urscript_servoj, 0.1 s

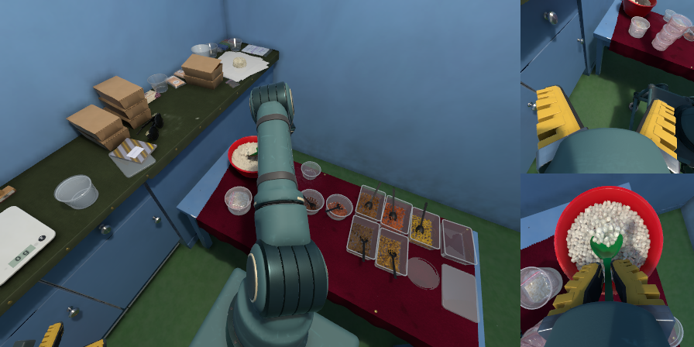R joints 52 56 -27 73 72 38 68, 387 -734 184, 48 -9 -87, -14 -99 2, 9. L joints 48 56 32 125 41 12 34, 441 99 247, 17 -79 -59, -97 -23 2, 87. Torso joints 25. Camera 46 -67 916, 30 -55 -78, -88 -47 0
servoj([0.9155, 0.9712, -0.4754, 1.2670, 1.2492, 0.6676, 1.1827]) # right
rq_move(227) # right
servoj([0.8356, 0.9795, 0.5542, 2.1861, 0.7080, 0.2153, 0.5914]) # left
rq_move(1) # left
set_torso([0.025])

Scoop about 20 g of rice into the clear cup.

servoj([1.0491, 0.9538, -0.3349, 1.3421, 1.4646, 0.6973, 0.8658]) # right
rq_move(244) # right
servoj([0.8360, 0.9817, 0.5541, 2.1856, 0.7076, 0.2139, 0.5904]) # left
